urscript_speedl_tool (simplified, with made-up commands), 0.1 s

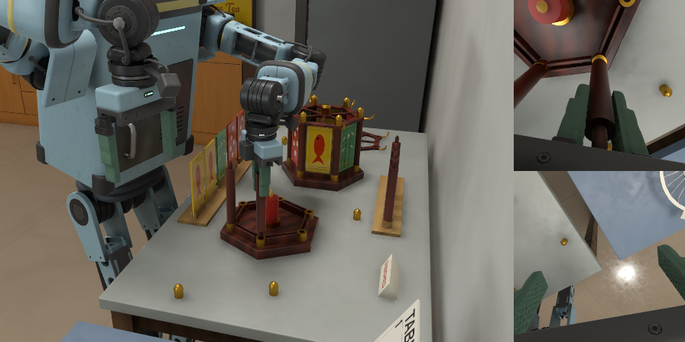R -172 318 736, 0 100 0, -54 0 -84, 110. L 11 517 1042, 0 100 0, 41 0 -91, 21. Base. Camera 690, 0 42 91, 100 0 0

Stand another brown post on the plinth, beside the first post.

right: speedl(in_tool([0.000, 0.000, 0.000, 0.00, 0.00, 0.00]), a=5)
right: rq_move(0)
left: speedl(in_tool([-0.002, 0.001, 0.026, 0.00, 0.00, 0.00]), a=5)
left: rq_move(255)
set_base([0.000, 0.000, 0.00])
